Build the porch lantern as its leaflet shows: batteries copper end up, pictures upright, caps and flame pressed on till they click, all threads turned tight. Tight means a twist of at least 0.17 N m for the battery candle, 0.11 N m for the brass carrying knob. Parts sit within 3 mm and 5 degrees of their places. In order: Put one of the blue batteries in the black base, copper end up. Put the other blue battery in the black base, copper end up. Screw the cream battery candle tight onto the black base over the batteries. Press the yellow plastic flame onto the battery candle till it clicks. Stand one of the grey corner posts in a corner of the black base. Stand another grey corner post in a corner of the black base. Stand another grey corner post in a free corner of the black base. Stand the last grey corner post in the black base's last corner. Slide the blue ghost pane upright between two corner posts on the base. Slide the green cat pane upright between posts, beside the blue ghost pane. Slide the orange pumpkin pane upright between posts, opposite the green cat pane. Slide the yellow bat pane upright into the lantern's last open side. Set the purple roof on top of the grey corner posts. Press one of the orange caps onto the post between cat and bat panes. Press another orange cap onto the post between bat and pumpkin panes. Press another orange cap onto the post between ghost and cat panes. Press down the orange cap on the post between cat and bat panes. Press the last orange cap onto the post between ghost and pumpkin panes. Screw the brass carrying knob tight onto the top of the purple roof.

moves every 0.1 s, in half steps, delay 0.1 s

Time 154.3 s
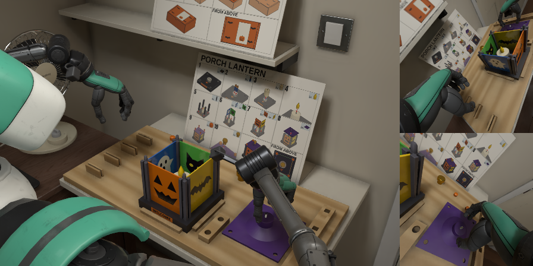C531 R538660428500600501558500581053t515513624i523582626m507580625r490540566l479540559e541611323 L441629481499600500407499463040t515481624i521425626m504425625r487425622l473423609e338590450

R500528500t500504500i500495500m500495500
R500524500t500504500i500495500m500495500
R499516497t500504500i500494500m500495500
Rt500504500i500494500m500495500
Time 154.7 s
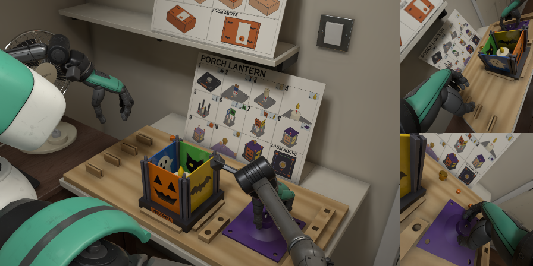C531 R538666428500600500558500581042t515518624i523576626m507574625r490540566l479540559e540613324 L441629481499600500407499463040t515481624i521425626m504425625r487425622l473423609e338590450

R500498500t500504500i500494500m500495500
Rt500504500i500494500m500501500
Rt499500500i500498500m500499500
Rt500504499i500497499m500497499r500500499
Rt500508499i500495499m500495499r500500497l500500498
